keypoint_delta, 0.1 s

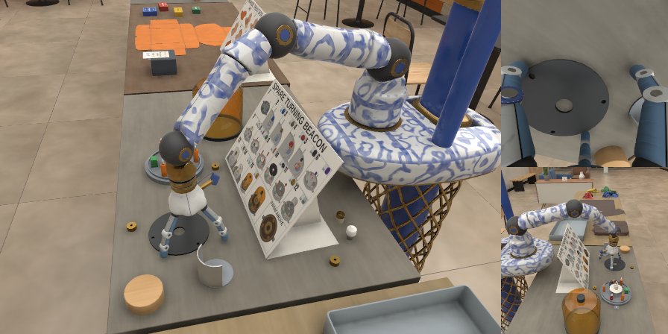R -116 711 666, 9 100 -2, 29 -4 -95, 142, tips 0 -92 141, 70 40 146, -79 48 140. Base. Camera 722, 2 60 80, 100 -4 0

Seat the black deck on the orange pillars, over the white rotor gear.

R500497500503502498503499499t500508504i500500500m509491506 B500500500
